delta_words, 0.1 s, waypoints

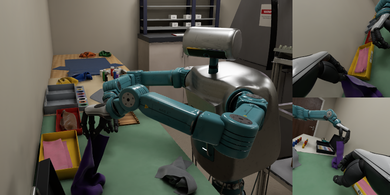R -133 468 1047, 24 84 -49, -39 -37 -84, 26, tips 15 26 124, 21 67 126, 4 67 125. L -176 390 835, -31 94 14, 86 34 -39, 0, tips 14 -39 125, 22 -48 125, 5 -47 126. Base. Camera 589, 0 31 95, 100 0 0

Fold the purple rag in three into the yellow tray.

R right 2 away 2 tipaway 0 close 1t500499501i500500500m500501500 L right 2 up 2 away 2 tipaway 0t504477491i497513494m500507496 B500500500
